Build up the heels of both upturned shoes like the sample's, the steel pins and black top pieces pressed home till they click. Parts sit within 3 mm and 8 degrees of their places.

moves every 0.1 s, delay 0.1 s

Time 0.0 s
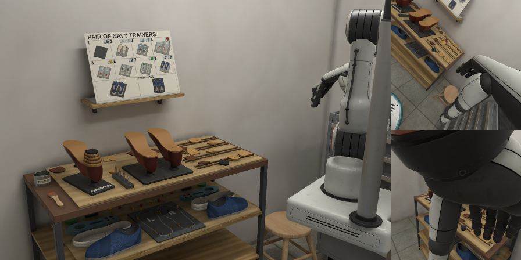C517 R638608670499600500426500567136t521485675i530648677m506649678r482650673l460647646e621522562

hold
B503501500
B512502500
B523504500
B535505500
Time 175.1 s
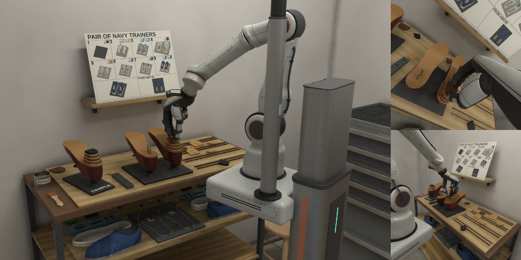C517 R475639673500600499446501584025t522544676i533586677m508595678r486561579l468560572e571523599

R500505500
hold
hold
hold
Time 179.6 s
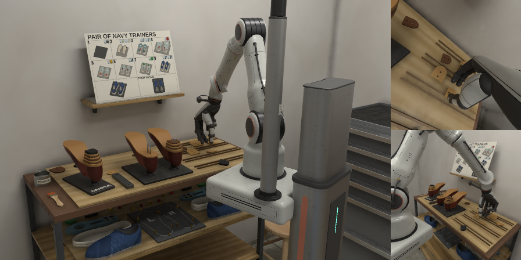C517 R513666735516597480445525580035t521538677i533595678m509595678r486557594l470556585e548532646

R503505499
hold
hold
R500499499500500500500
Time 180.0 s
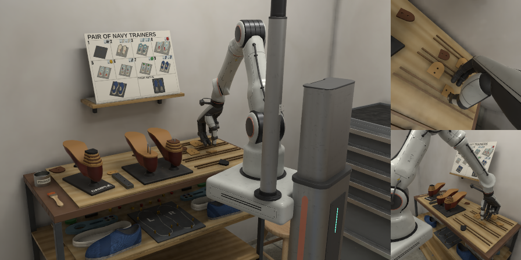C517 R515669737517597481446525580035t521538677i533595678m509595678r486557594l470556585e549533648

R500499499
R500501499
R500504498
R500509497
R500513496500501499500
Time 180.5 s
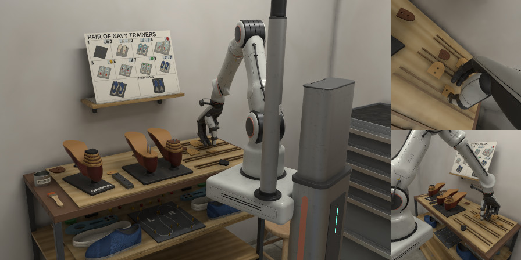C517 R515671736517597481446526580035t521538677i533595678m509595678r486557594l470556585e548533649

R501513496
R501510497
R502506498500500500500t500506500i500495500m500495500
R501503498
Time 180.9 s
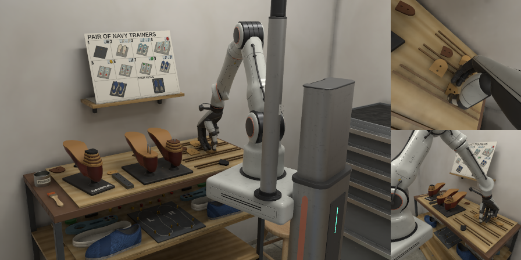C517 R515676735518596480447526580035t521539677i533594678m509595678r486557594l470556585e547535651

Rt500506500i500495500m500495500
Rt500505500i500494500m500495500
Rt500505500i500494500m500495500
Rt500502500i500494500m500495500
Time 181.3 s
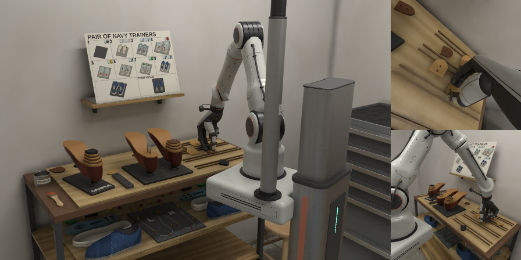C517 R515676736517597481447526581022t521545677i533589679m509588678r486557594l470556585e547535651

Rt500504499i500498499m500498499
Rt501509497i499497498m500496498r500500497l500500497
Rt501514496i499495498m500495497r500500496
R501501497m500494497r500500496l501500496
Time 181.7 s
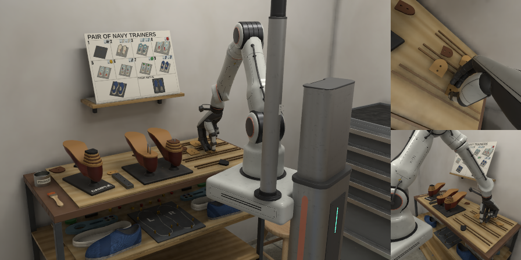C517 R515676735518597481447526581021t521545677i534587678m509588678r486557593l470556584e547535651

R501500498r500500496l501501496
Ri500497499r500500496
R501499499t502513496r500500496l501501497
R500498499r500501496l500501497
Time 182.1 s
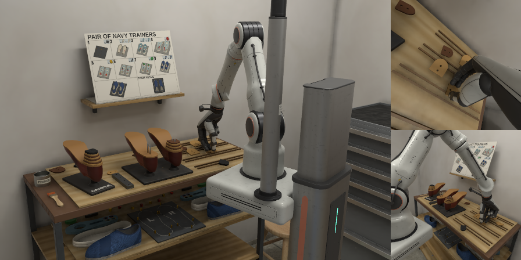C517 R516676735518596481447526580020t520546677i533585677m509589678r486557587l470557579e547535651

R500497499
R500496500r499501496l500501497
R500495500
R500495500r499501497l500501497
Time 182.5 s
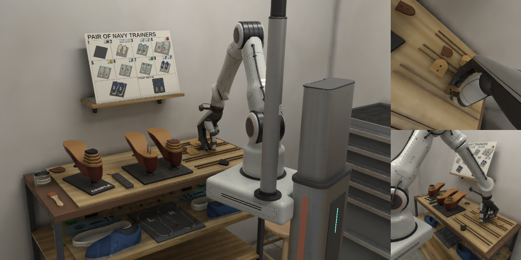C517 R516675735518596480447526580019t520547676i533585677m510590678r486558583l470558575e548534651

R500496500
R500497500r500502498l500501498
hold
R500499499
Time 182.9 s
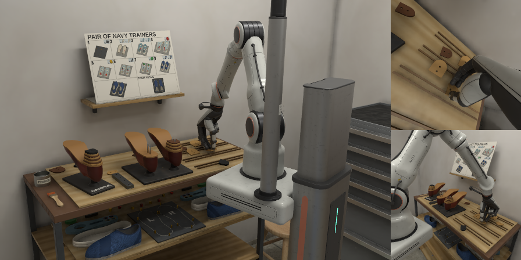C517 R515674736518596480447526580019t520547676i533585677m510590678r486559581l469559573e548534650

Rr499502499
hold
hold
R501499498
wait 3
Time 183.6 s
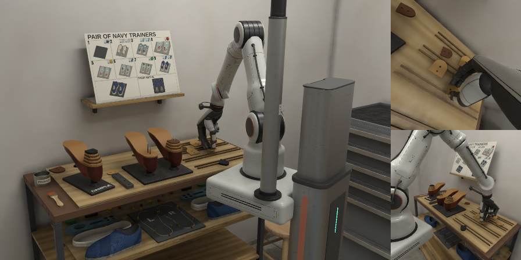C517 R515673735518596480447526580019t520547676i533585677m510590678r485561579l469559572e548534650

R499493500500501500500
R497484500500504500500
R495472498501508501500
R493464493502512501500
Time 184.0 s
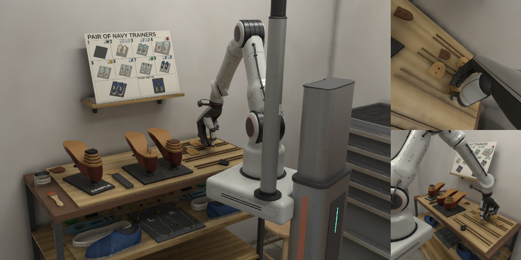C517 R514669735517596480450526583019t520547676i533585677m510590678r485561579l469559572e548533648

R492462488502514501500
R491465484502514501500
R490469482502514501500
R489473480501515501500
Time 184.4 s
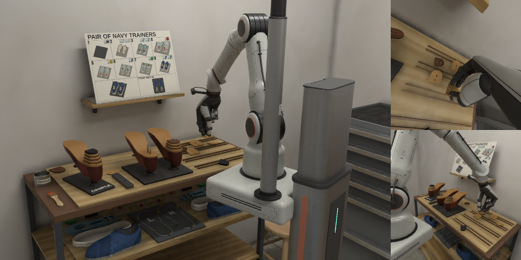C517 R510653730510598481468522592019t520547676i533585677m510590678r485561579l469559572e550527635

R489476480501515500500
R489477479502516500500
R488478477502517500500
R487479475502517500500
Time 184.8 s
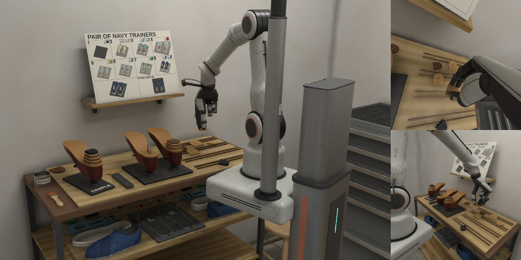C517 R505643721504598482491518598019t520547676i533585677m510590678r485561579l469559572e552523622

R485480473502518500500
R483480470502520500500
R481481466503523499500
R478483463503525499500
